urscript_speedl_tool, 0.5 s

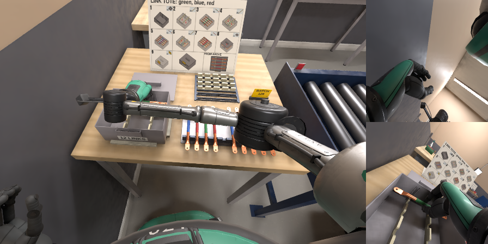R -153 425 408, 3 95 32, 11 -32 94, 0, tips 15 37 124, 16 57 125, 7 44 66, -10 41 58, -21 38 54. L -269 289 47, 33 -61 71, 89 46 -2, 21, tips 15 -29 124, 21 -64 126, 4 -65 125, -12 -65 122, -28 -67 110. Base. Head -10 49. Camera 482, 1 81 59, 100 -1 0

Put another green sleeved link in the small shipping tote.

speedl(in_tool([0.000, -0.018, 0.054, 0.00, 0.00, 0.00]), a=5) # right
rq_move(255) # right
set_thumb([0.000, 0.000, 0.000]) # right
set_index([0.000, 0.000, 0.000]) # right
set_middle([0.000, 0.000, 0.000]) # right
set_ring([0.000, 0.000, 0.000]) # right
set_little([0.000, 0.000, 0.000]) # right
speedl(in_tool([0.000, 0.000, 0.000, 0.00, 0.00, 0.00]), a=5) # left
rq_move(200) # left
set_thumb([0.000, 0.000, 0.000]) # left
set_index([0.000, 0.000, 0.000]) # left
set_middle([0.000, 0.000, 0.000]) # left
set_ring([0.000, 0.000, 0.000]) # left
set_little([0.000, 0.000, 0.000]) # left
set_base([0.000, 0.000, 0.000])
set_head([0.00, 0.00])
